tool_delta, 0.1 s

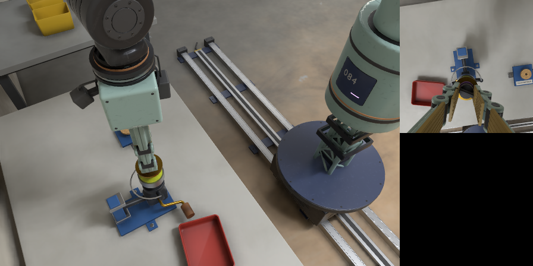R -111 563 366, 0 100 0, -24 0 97, 31. Camera 1582, 0 80 60, 100 0 0

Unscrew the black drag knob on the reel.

R500500500500500485512
